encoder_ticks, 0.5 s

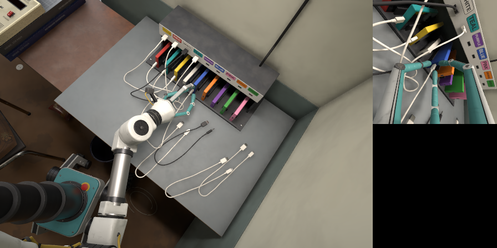R joints -13 24 -11 103 -37 -41 127, 572 -411 54, 84 -35 -42, -13 -88 46, 24, tips 0 -18 200, 16 9 199, -17 9 200. Torso joints 465. Base. Camera 180 -464 841, 32 3 -95, 33 -94 8
1900,2325,1925,3221,1624,1582,3494,24,0,-18,200,16,9,199,-17,9,200,465,0,0,2048

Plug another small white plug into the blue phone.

1831,2193,2076,3142,1313,1858,3662,24,0,-19,200,16,9,200,-17,9,200,465,0,0,2048
